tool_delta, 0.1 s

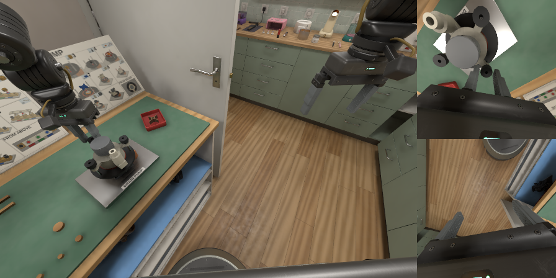R 296 234 313, 0 100 0, -100 0 -6, 110. L -362 357 327, 0 100 0, -100 0 -8, 31. Camera 1359, 0 74 67, 100 0 0

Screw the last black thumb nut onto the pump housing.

R500500500 L500500500500500528488
